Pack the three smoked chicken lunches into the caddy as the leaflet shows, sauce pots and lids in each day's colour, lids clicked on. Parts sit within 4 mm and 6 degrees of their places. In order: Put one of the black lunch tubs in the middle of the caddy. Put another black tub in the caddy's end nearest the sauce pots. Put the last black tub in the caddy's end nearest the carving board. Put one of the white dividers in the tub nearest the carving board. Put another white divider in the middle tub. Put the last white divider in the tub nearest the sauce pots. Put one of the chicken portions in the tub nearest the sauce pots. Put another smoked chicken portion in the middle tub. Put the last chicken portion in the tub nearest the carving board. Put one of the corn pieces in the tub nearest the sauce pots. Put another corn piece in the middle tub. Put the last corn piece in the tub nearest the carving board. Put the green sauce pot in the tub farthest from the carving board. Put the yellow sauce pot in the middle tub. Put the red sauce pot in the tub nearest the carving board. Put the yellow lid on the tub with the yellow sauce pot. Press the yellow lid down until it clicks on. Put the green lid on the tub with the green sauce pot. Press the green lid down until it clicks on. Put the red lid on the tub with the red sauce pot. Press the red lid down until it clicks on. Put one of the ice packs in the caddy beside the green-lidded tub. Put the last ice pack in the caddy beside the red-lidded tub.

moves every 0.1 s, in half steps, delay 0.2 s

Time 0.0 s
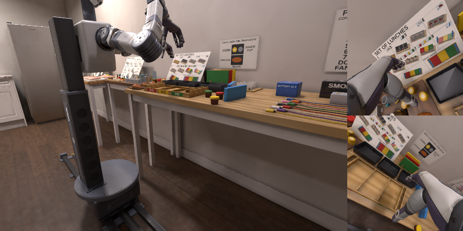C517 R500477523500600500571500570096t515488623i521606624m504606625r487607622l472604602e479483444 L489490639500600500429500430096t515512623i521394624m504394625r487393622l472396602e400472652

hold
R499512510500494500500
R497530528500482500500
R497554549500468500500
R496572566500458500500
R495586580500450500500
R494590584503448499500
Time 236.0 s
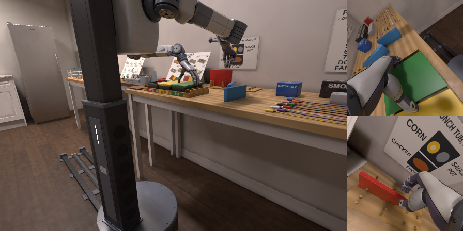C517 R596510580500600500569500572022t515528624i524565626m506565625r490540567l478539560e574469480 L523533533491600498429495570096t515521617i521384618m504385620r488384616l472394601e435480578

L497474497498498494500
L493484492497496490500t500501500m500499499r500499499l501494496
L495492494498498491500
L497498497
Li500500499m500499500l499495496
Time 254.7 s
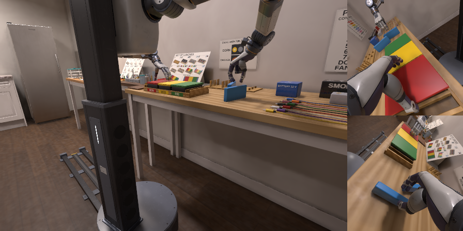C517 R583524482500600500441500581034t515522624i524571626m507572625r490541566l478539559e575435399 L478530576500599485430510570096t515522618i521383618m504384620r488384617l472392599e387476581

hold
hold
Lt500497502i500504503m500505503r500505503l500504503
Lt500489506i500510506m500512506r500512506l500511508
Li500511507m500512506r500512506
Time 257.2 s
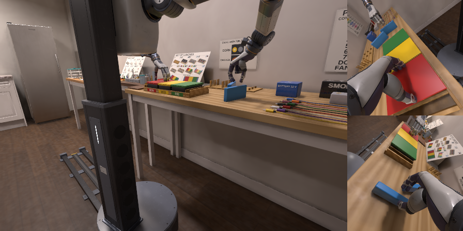C517 R583524482500600500441500581034t515522624i524571626m507572625r490541566l478539559e575435399 L478530575497600496428501569088t515505624i521402625m505402625r488401621l472401605e385473582

hold
L497510503m499497502
L497490503t499497501m499497503
L498476501498500504500
L502466499t500499500
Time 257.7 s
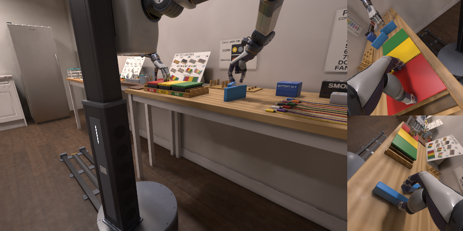C517 R583524482500600500441500581034t515522624i524571626m507572625r490541566l478539559e575435399 L478530575498600497429501570088t515505624i521402625m504402624r488401621l472401605e385473582

L500472497m500501499
Lt500501500
Lt500501500m501501499
hold
hold
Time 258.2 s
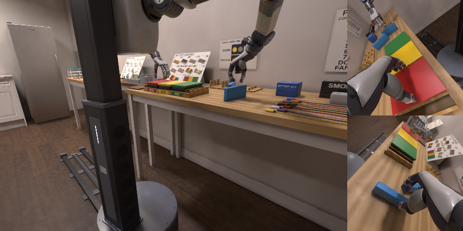C517 R583524482500600500441500581034t515522624i524571626m507572625r490541566l478539559e575435399 L477525575496600496429500570088t515505625i521402625m503402625r488401621l472401605e385471582

hold
R497520500 L477488510500486500500
R497540500 L451476523503472500500
R494546500 L423464537503456500500
R497536500t500505500i500493500m500495500 L407456543503446497500e384440457
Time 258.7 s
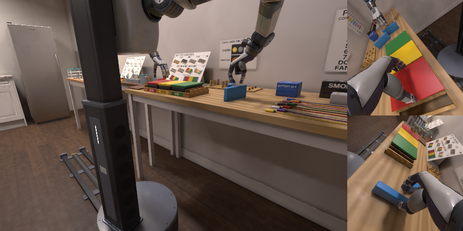C517 R583527482500600500441500581034t515522624i524571626m507572625r490541566l478539559e575436399 L475523577496600496424500565088t515505625i521402625m504402625r488401621l472401605e383471582

R499522498 L396450545503442497500
R500508500t500505500i500493499m500495500 L393446547503440500500
Rt500504500i500493499m500495500 L394448549503438500500
Rt500504500i500494500m500495500 L398450548503438500500
Ri499500500m500495500 L402452545503442500500
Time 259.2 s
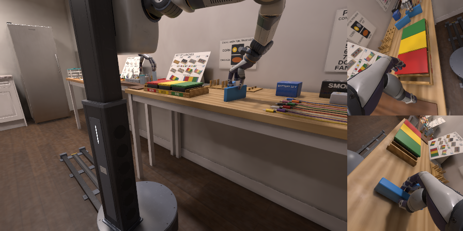C517 R583533482500600500441500581023t515527624i524564625m507566625r490541566l478539559e575446398 L450511588499600498402499522088t515505625i521402625m504402625r488401621l472401605e355456570

Rt499499500m500494500 L409454541502448499500
Rt500504499i499495499m500498499 L430466531502460499500
Rt501512497i499491498m499495497r500500498l501500499 L453478522503472500500
Rt502520494i499489497m499493496r500500497l501500497 L476488512501484502500
Rt502522493i498489496m499491496
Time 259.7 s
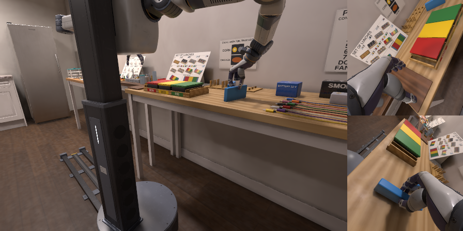C517 R583533482500600500441500581019t515528625i524562626m507562626r490541566l478539559e575446398 L428500598500600500403500477088t515505625i521402625m504402625r488401621l472401605e338440551

Ri498488496r500500497
Rr500500497l500500498
Rl500500498
Rr500500497l501501498
Rl501501498
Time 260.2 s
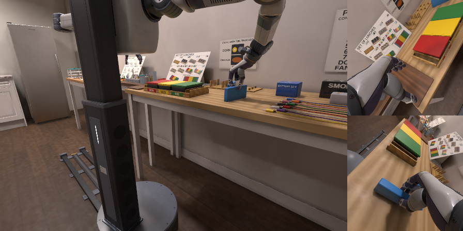C517 R583533482500600500441500581017t515529624i523561626m506561625r490540562l479539555e575447398 L426499599500600500404500473088t515505625i521402625m504402625r488401621l472401605e336438549

Rr500500497l500501498
R500496500
R500472500
R498444501r499501498l500501498
R489412509
R473396521e493400516
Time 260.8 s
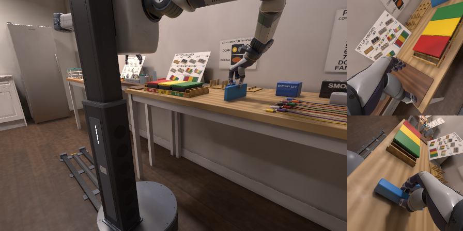C517 R583530482500600500441500581017t515529624i524561626m506561625r491540558l479541552e575444398 L426499599500600500404500473088t515505625i521402625m504402625r488401621l472401605e336438549

R444416543500496500500r500502499e497440515
R420454563500492500500e512484529
R412482570501492502500e522494547
R415492570501492502500e526474573 L501500502
R412496573500490500500e525456597
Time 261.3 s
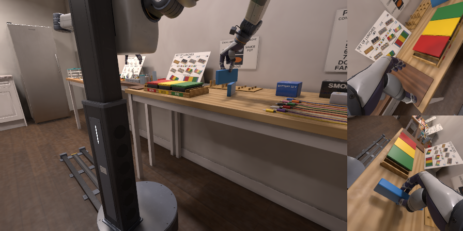C517 R570511492501600500438501579017t515529624i524561626m506561625r490543556l478542551e576426403 L426499599500600500404500473088t515505625i521402625m504402625r488401621l472401605e336438549

R405498579500488500500e522448621
R400500580501488502500e514452630
R403502578501490502500e505462632
R424508562501492502500e499476612
R447516543
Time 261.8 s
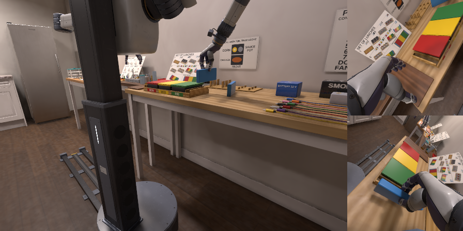C517 R547511511500600499431501573017t515529624i524561626m506561625r490543556l478542551e581415429 L426499599499600500404500473088t515505625i521402625m504402625r488401621l472401605e336438549

R473516521
R491506508503500500500
R500500500
hold
R500500500
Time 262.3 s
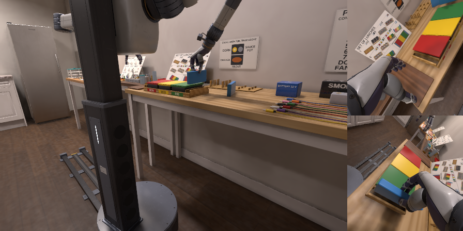C517 R537514519500600500429500570017t515529624i524561626m506561625r490543556l478542551e581412448 L426499599500600500404500473088t515505625i521402625m504402625r488401621l472401605e336438549

hold
R500502500503500503500
R506516495512500514500
R514530488518502521500
R520536483521502521500e522606421
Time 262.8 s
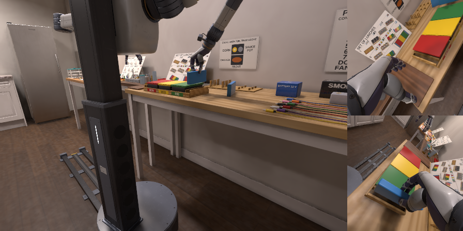C517 R537515519498600501429498570017t515529624i524561626m506561625r490543556l478542551e581413447 L426499599500600500404500473088t515505625i521402625m504402625r488401621l472401605e336438549

R517532486518500518500e509558452
R508522493512500511500e502520487
R502512499e500500506
R502504499499500498500e500492506
R505502496496500495500e498490510
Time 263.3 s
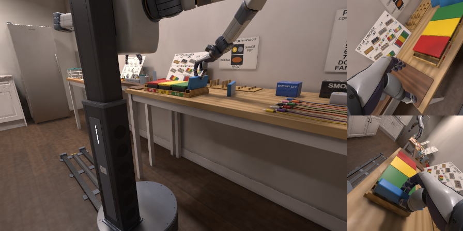C517 R540522517483597516432477569017t515529624i524561626m506561625r490543556l478542551e586431433 L426499599500600500404500473088t515505625i521402625m504402625r488401621l472401605e336438549

R498504501491500489500e496472538
R489510509484500485500
R483520517480500480500i498487495m500492497e487444601
R483528517480500480500e479452608
R488528510485500486500
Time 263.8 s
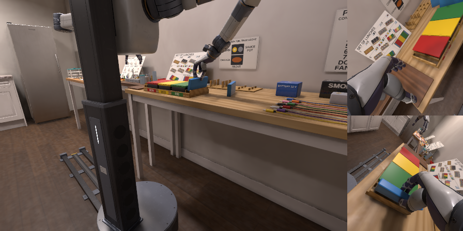C517 R539524518491599508430488571017t515529624i524561626m506561625r490543556l478542551e585426441 L426499599499600500404500473088t515505625i521402625m504402625r488401621l472401605e336438549

R495522504
hold
R500504497
R500500500
hold
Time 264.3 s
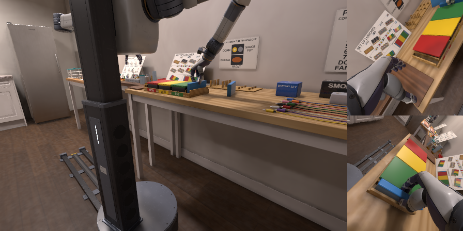C517 R537530519499600499430500571017t515529624i524560625m507561625r490543556l478542551e582420458 L426499599500600500404500473088t515505625i521402625m504402625r488401621l472401605e336438549

Rt502517495i498490497m500494498
Rt501506499i499496499m500498499
Rt500499500i500501500m500501500
Rt500497500i500503500m500503500
R500502500t500495500i500505500m500505500
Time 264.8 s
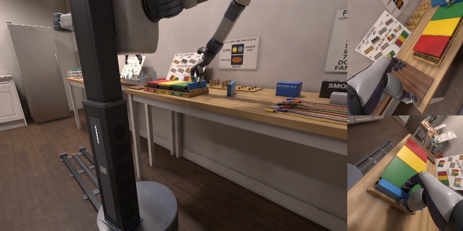C517 R537530519499600499430500571018t515528625i523561626m507562625r490543556l478542551e582420458 L426499599500600500404500473088t515505625i521402625m504402625r488401621l472401605e336438549

Ri500508500m500506500r500499502l501498502
Rt500498500i501509500r500498506l500498505
Rt500501500i501509500r500499505l500499504
Ri501508501m499504501r500499503l499501504
Ri500505501r500500502l501499504
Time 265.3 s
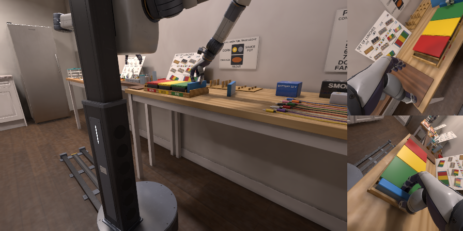C517 R537530519499600499430500571028t515524625i523567625m507567625r490541560l478540554e582420458 L426499599500600500404500473088t515505625i521402625m504402625r488401621l472401605e336438549

Rr500500502l501499504
Ri500502501m500503501r500500502
Rr500500502
Ri501500501r500500502
R501502502i501500500r500500502
R507500499500500497500
R517496498499502496500i500500499r500499501
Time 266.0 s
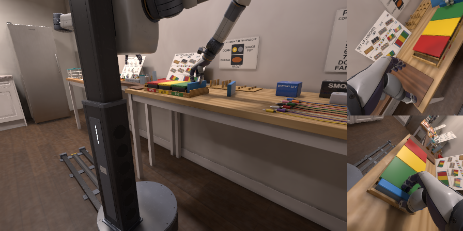C517 R537530519499600500430500571030t515525625i524571626m506569625r490541564l479539559e582420458 L426499599500600500404500473088t515505625i521402625m504402625r488401621l472401605e336438549

R527492498499502496500i499498500m501499500
R536486496500502494500m500498500
R544482493502504493500m500498499
R555478490501506492500i500495499m500495498
R569476485501508492500i499490498m499489497
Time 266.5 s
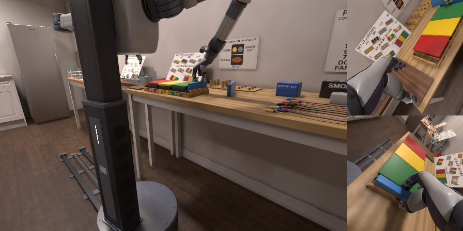C517 R542528519502600500430502572033t515525625i524572626m507573627r490540566l479539559e582418455 L426499599500600500404500473088t515505625i521402625m504402625r488401621l472401605e336438549

R580474479499508490500i498489498m499486497
R578468478501508492500i499496500m499494499
R574462479501510492500i500501501m500501501
R571458476501510492500
R573458472501510492500i500501500
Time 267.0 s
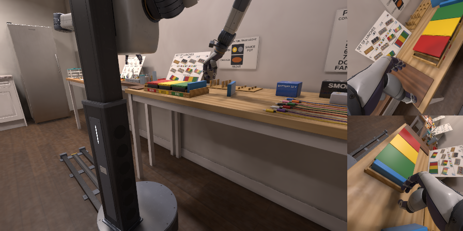C517 R559521515509600500435506576026t515525625i523566625m506566624r490540566l479539559e581413443 L427499599500600500404500473088t515505625i521402625m504402625r488401621l472401605e336438549

R575458465501512492500m500501500
R574458460500512494500
R567460458502510496500e484496435
R562462455502510499500e484504435
R553464454503510500500e484514432
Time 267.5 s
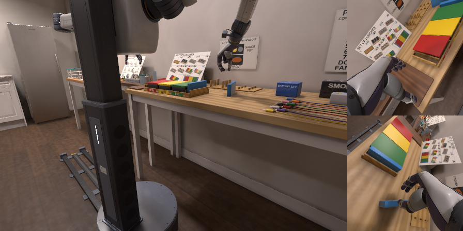C517 R578510507516599500443509582028t515525625i523568626m506568626r490540566l479539559e579411425 L426499599500600500404500473088t515505625i521402625m504402625r488401621l472401605e336438549

R547470457501510502500e485526434
R540476458503508503500e486534438
R534482460502506506500e489540444
R525486465504504507500e490548448
R516492473505502509500e492552457
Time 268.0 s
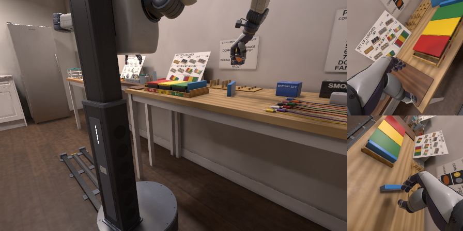C517 R591502496515599502450506587028t515525625i523568626m506568626r490540566l479539559e575416408 L426499599500600500404500473088t515505625i521402625m504402625r488401621l472401605e336438549

R509496479503498510500e497558469
R505498488503496510500e499562474
R499502496505492512500e503564485
R495502504505490512500e506564495
R491502511503488510500
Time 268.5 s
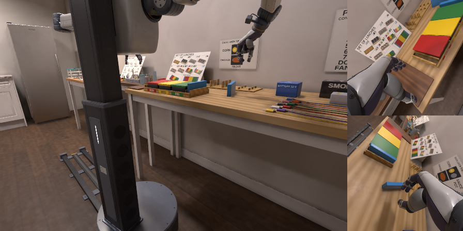C517 R595500490507600506451498587028t515525625i523568626m506568626r490540566l479539559e573430397 L426499599500600500404500473088t515505625i521402625m504402625r488401621l472401605e336438549

R486500517502486509500
R484500521502482509500
R482496528501480507500e518560530
R482494531500480506500e518542537 Le502504499
R483490536500478503500e520530541
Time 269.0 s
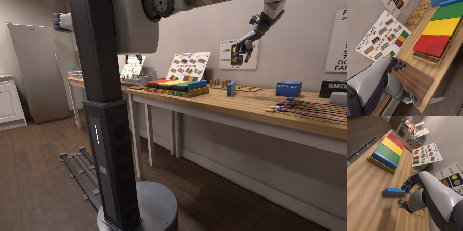C517 R591500493497599510441490580028t515525625i523568626m506568626r490540566l479539559e575445399 L426499599500600500404500473088t515505625i521402625m504402625r488401621l472401605e336438549

R482488534498478501500e519528544
R483484533500478500500e519518547
R485482531499478498500e517514544
R486480530497480497500e516512547
R486480530496482495500e515506545
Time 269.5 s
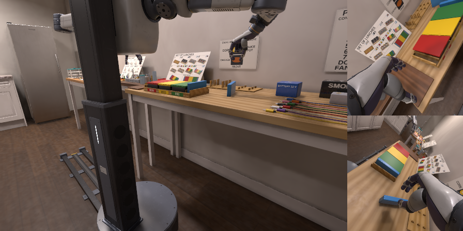C517 R587498501492599508427489567028t515525625i523568626m506568626r490540566l479539559e580454409 L426499599500600500404500473088t515505625i521402625m504402625r488401621l472401605e336439549

R489478528496482495500e515496545
R490478525496482495500e514494544
R491478521496484495500e510496536
R493480516495488494500e508496530 L500500500
R496482514496490495500e507492526
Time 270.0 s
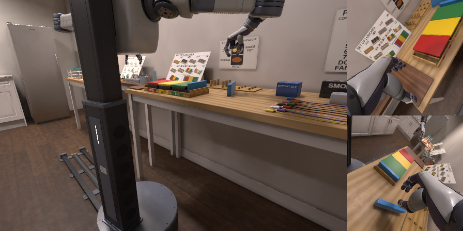C517 R584492508495600504416493554028t515525625i523568626m506568626r490540566l479539559e584454420 L426499599500600500404500473088t515505625i521402625m504402625r488401621l472401605e336439549

R495484512498490494500e505492522
R496486511499492496500e505492522
R497490508497494497500e504492517
R498494504
R500496503499498498500
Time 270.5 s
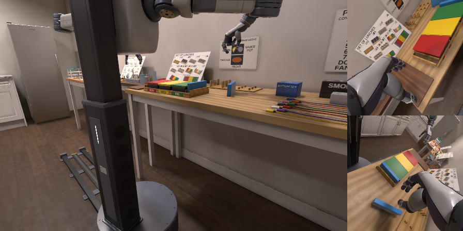C517 R583488512499600501411499546028t515525625i523568626m506568626r490540566l479539559e586453427 L426499599500600500404500473088t515505625i521402625m504402625r488401621l472401605e336439549

hold
hold
R505528503
R511558509t500497500i500503500m500503500
R516592515
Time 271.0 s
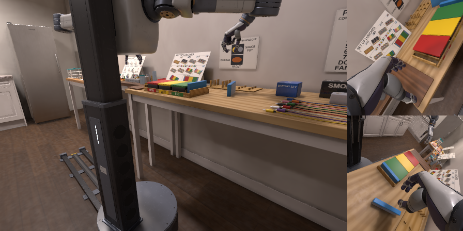C517 R583487513500600500410500544028t515525625i523568626m506568626r490540566l479539559e586452429 L426499599500600500404500473088t515505625i521402625m504402625r488401621l472401605e336439549

R520610520
R521620521
R518614518
R513590512e496526520
R507562508
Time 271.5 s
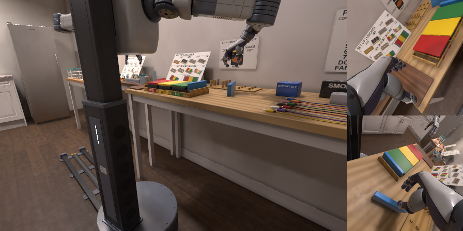C517 R587509517500600500410500545034t515522625i523571626m506571626r490540566l479539559e585460433 L426499599500600500404500473088t515505625i521402625m504402625r488401621l472401605e336439549

R503532503
hold
hold
hold
hold
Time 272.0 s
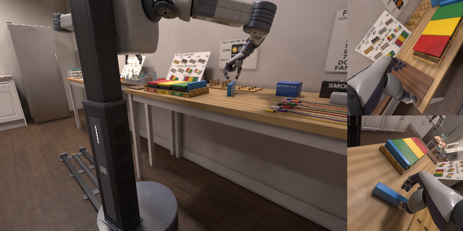C517 R588524518500600500410500544034t515522625i523571626m506571626r490540566l479539559e585464436 L426499599500600500404500473088t515505625i521402625m504402625r488401621l472401605e336439549

hold
R501520502
R501538502
R500546500
R500538500
R500524500
hold
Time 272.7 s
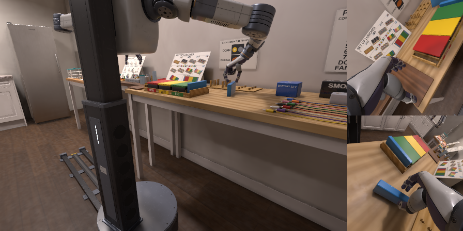C517 R589530518500600500410500544034t515522625i523571626m506571626r490540566l479539559e584467437 L426499599500600500404500473088t515505625i521402625m504402625r488401621l472401605e336439549

hold
Rt500506500i500494500m500494500
hold
Rt500506500i500494500m500494500
Rt500505500i500494500m500494500
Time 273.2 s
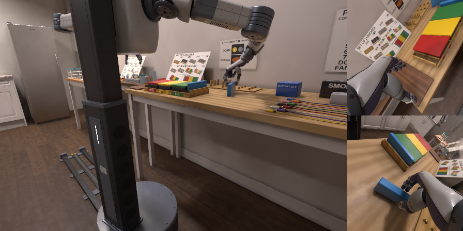C517 R588533518500600500410500544029t515525625i523568626m506569626r490540566l479539559e584468438 L426499599500600500404500473088t515505625i521402625m504402625r488401621l472401605e336439549

Rt500505500i500494500m500494500
Rt500500499i500498500m500499500
Rt501508497i500496498m500497498r500500499l500500499
Rt501516494i499493497m500494496r500500497l500500497
Rt502521493i499491496m500491495l501500497
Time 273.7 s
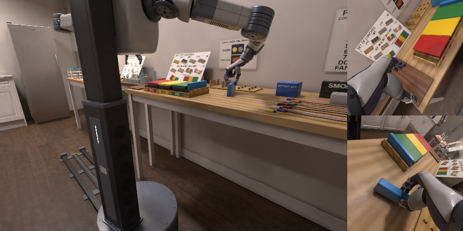C517 R588533518500600500410500544020t515528625i524563626m506563626r490540566l479539559e584468438 L426499599500600500404500473088t515505625i521402625m504402625r488401621l472401605e336439549

Rm499491496r500500497
R498498501t502519494i498490497r500500497l501501498
Rl500500498
Rr500500497l500500498
Rr500500497l500500498
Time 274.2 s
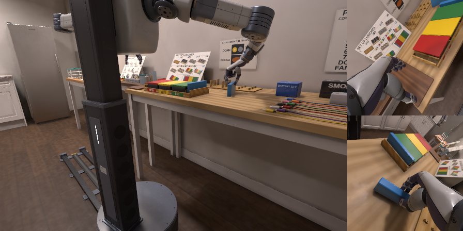C517 R588533518500600500410500544017t515531624i524562625m506563625r490540561l479540556e584468438 L426499599500600500404500473088t515505625i521402625m504402625r488401621l472401605e336439549

hold
Rr500501498l500501498
R500496500
hold
Rr499501499l500501499
hold
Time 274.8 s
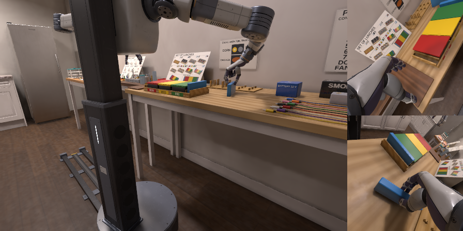C517 R588533519500600500410500544017t515531624i523563625m506563625r491540558l479540552e584468438 L426499599500600500404500473088t515505625i521402625m504402625r488401621l472401605e336439549

hold
R497468503r500501499l500501499
R487436509
R457414526502502499500
R423414542500506500500e507472505
R399424558500508500500e505482522
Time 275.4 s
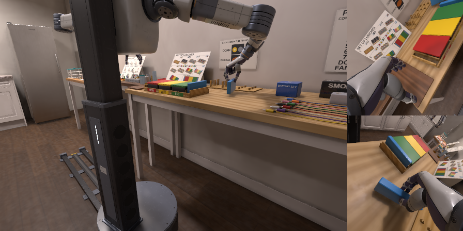C517 R588527519500600500411500545017t515531624i523563625m506563625r490542556l478542551e584466437 L426499599500600500404500473088t515505625i521402625m504402625r488401621l472401605e336439549

R389440564500510500500e503490534
R383458569501508502500e500498550
R381468570501508502500e498500559
R377476571500510503500e495504571
R376482570500510503500
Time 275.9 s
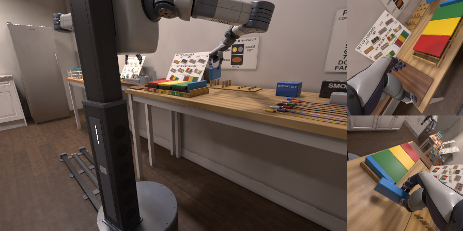C517 R563510533501600500414501550017t515531624i523563625m506563625r490542556l478542551e585462443 L426499599500600500404500473088t515505625i521402625m504402625r488401621l472401605e336439549

R378490570500510500500
R377496571500510500500t501518494m500492497r500501500
R375496573501510502500e468508598
R377498571501508502500e461502602
R378498570502508499500e454502600
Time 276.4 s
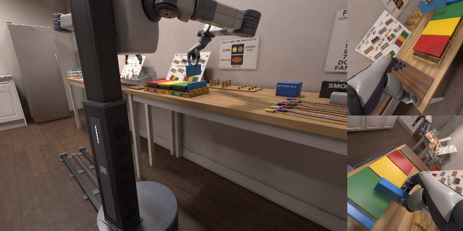C517 R532506552500600499418501557017t515531624i523563625m506563625r490542556l478542551e582464465 L426499599500600500404500473088t515505625i521402625m504402625r488401621l472401605e336439549

R378498570502508499500e446500599
R377498571503510500500e434498601
R377498571501510502500e426496598
R377498571501510502500e416494596
R380500572500510500500
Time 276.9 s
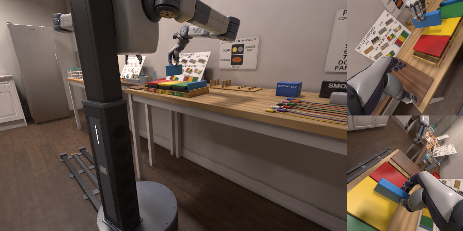C517 R500506570500600500423500564017t515531624i523563625m506563625r490543556l478542551e569464491 L426499599500600500404500473088t515505625i521402625m504402625r488401621l472401605e336439549

R384510568502510499500
R395518561503508500500e407492567
R430530541e437486543
R467538523e466494521
R494530508500502500500e487506506
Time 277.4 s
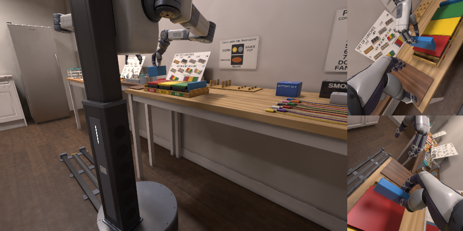C517 R469508588500600500428500569017t515531624i523563625m506563625r490543556l478542551e545463513 L426499599500600500404500473088t515505625i521402625m504402625r488401621l472401605e336439549

hold
hold
hold
R494516505491502489500
R491534511480502480500
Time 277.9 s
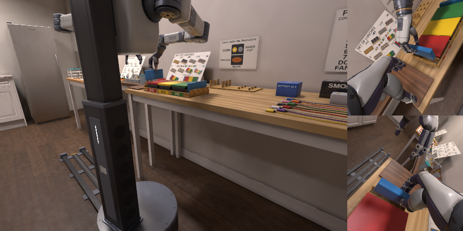C517 R465514591500600500429500570017t515531624i523563625m506563625r490543556l478542551e540463516 L426499599500600500404500473088t515505625i521402625m504402625r488401621l472401605e336439549

R488540513479502479500
R488534513482502482500
R492524507
R496512501
R500504503
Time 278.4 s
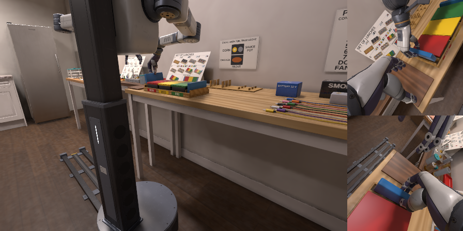C517 R463521593513598486431519570017t515531624i523563625m506563625r490543556l478542551e528462521 L426499599500600500404500473088t515505625i521402625m504402625r488401621l472401605e336439549

R497500503503500503500
R502504499511498509500
R511510491517500517500
R518520484520500520500
R517528483520500520500
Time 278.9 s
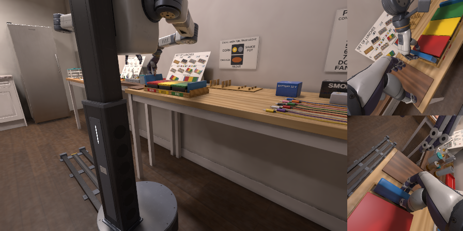C517 R463523593512598488431517570017t515531624i523563625m506563625r490543556l478542551e527464521 L426499599500600500404500473088t515505625i521402625m504402625r488401621l472401605e336439549

R511528488512500514500
R503522495505500506500
R499512498
hold
hold
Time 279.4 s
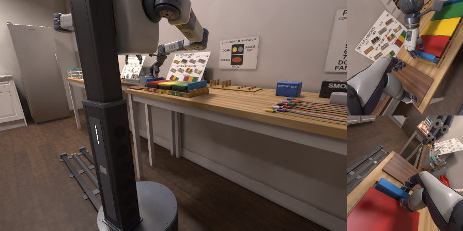C517 R466529591499600500430499571017t515531624i523563625m506563625r490543556l478542551e538472514 L426499599500600500404500473088t515505625i521402625m504402625r488401621l472401605e336439549

hold
Rt503517495i499489496m500491496
Rt502513496i499492497m500493497
R500500500t501505499i500497499m500498499
Rt500499500i500501500m500501500
